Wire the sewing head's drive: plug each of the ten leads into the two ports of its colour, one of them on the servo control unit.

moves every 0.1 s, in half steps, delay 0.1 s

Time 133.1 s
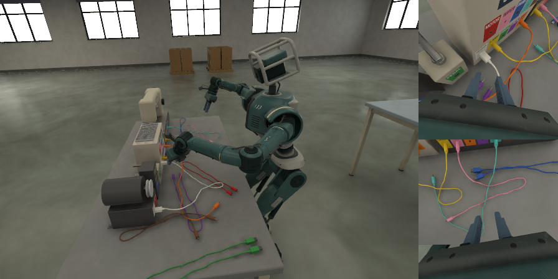C527 R489633618464593489471500596029e561609670 L450651480461579548578500562033e536611417

L512544453500518500500
L503542479499508498500
L499528496
L498514501498502501500
hold
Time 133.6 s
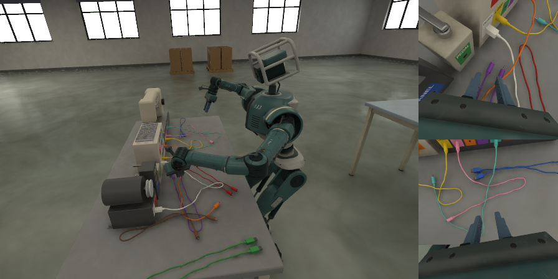C527 R488633618464593489471500596029e561609670 L452661469470579554587500549033e540616415

L501500502500500500500
L501500502
hold
L498500501
L495500510
L490502519
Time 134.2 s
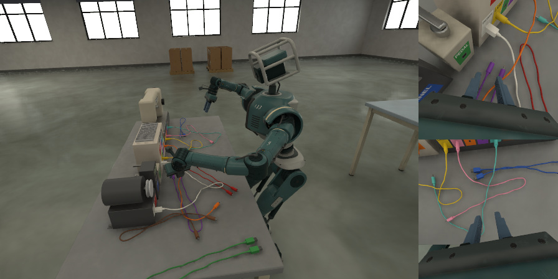C527 R488633618464593489471500596029e561609670 L452661470470579553587500549033e540616415

L485510532
L482516540500502500500
L487526533
L493532519
L497524508
